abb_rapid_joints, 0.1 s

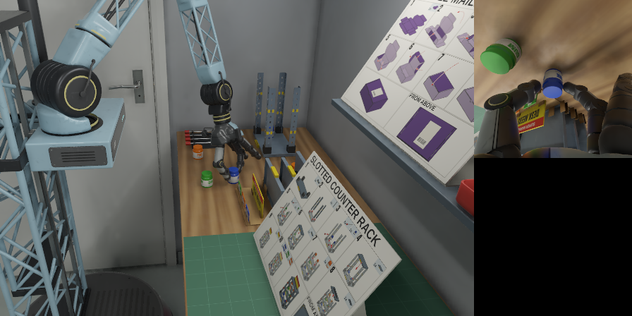R joints -43 40 -23 133 -15 4 -4, 534 126 844, 19 -20 -96, 71 71 0, 42, tips 0 -35 175, 30 120 161, 0 30 177, -30 121 160. Torso joints 547. Base. Camera 349 -1068 1509, 15 88 -45, 99 -15 3
MoveAbsJ [-43.4,40.0,-22.5,132.9,-15.2,4.3,-3.6], vmax, fine, tool0;
g_MoveTo 41.7;
Set_thumb [0.0,-35.3,175.2];
Set_index [30.3,120.4,160.8];
Set_middle [0.0,29.7,177.2];
Set_ring [-30.3,121.0,160.3];
Set_torso [547.4];
Set_base [0.0,0.0,0.0];

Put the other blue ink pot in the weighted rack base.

MoveAbsJ [-43.3,40.4,-22.5,132.9,-15.2,3.8,-3.6], vmax, fine, tool0;
g_MoveTo 47.0;
Set_thumb [0.0,-37.1,176.5];
Set_index [30.3,123.8,157.4];
Set_middle [0.0,34.1,178.6];
Set_ring [-30.3,125.0,156.1];
Set_base [0.2,0.0,0.0];
